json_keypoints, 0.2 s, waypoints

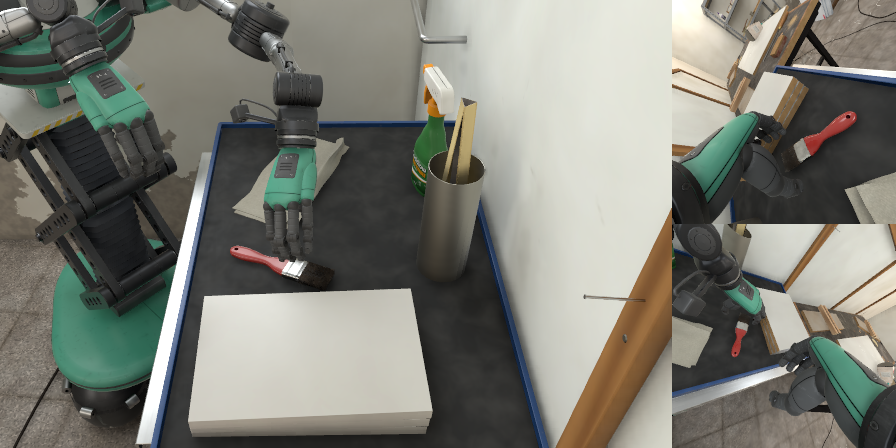R 520 -126 207, -1 0 -100, 100 1 -1, 40, tips 15 19 124, 21 75 126, 4 75 125, -13 75 121, -28 77 109. L 688 14 66, 24 7 -97, -42 91 -4, 75, tips 15 -2 124, 21 -92 126, 4 -92 126, -12 -93 122, -27 -91 108. Camera 1230 -458 761, -51 53 -68, 72 70 0
{"right": {"points": [520.8, -126.3, 326.5, 489.7, -126.4, 206.8, 550.0, -125.8, 206.3], "thumb": [15.2, 19.3, 124.3], "index": [21.0, 74.6, 125.8], "middle": [3.8, 74.7, 125.2], "ring": [-12.8, 74.8, 121.2], "little": [-27.6, 77.0, 108.9]}, "left": {"points": [659.1, 5.2, 182.6, 667.6, 57.1, 64.7, 707.5, -29.3, 68.0], "thumb": [14.7, -1.9, 124.2], "index": [20.7, -92.1, 125.6], "middle": [4.0, -92.1, 125.5], "ring": [-12.2, -92.7, 121.6], "little": [-27.1, -91.2, 108.4]}}

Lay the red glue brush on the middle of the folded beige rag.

{"right": {"points": [516.3, -131.2, 330.1, 486.5, -131.0, 210.0, 547.0, -131.1, 210.3], "thumb": [15.1, 19.4, 124.3], "index": [21.1, 75.1, 125.8], "middle": [3.8, 74.8, 124.7], "ring": [-12.8, 74.5, 121.3], "little": [-27.6, 77.1, 108.8]}, "left": {"points": [664.1, -7.0, 168.5, 678.3, 44.2, 50.8, 713.5, -44.1, 55.1], "thumb": [14.7, -2.9, 124.4], "index": [20.9, -92.6, 125.3], "middle": [4.4, -91.9, 125.4], "little": [-27.9, -93.6, 107.7]}}
